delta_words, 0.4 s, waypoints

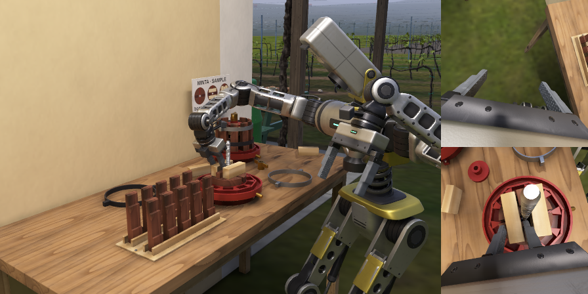R -12 475 1520, 30 87 39, 80 -1 -60, 37. L 258 313 877, -40 90 -18, -42 0 91, 110. Base. Camera 598, 0 26 97, 100 1 0

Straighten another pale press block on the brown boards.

R up 26 near 2 ccw 2 tipleft 1 L right 0 B500500500
